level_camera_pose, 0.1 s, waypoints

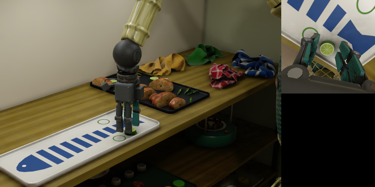R -39 617 1331, 0 100 0, 36 0 93, 49. Base. Camera 656, 0 36 93, 100 0 0
R490654583500600500536500593049 B500500500

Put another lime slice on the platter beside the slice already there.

R491651585500600500536500593049
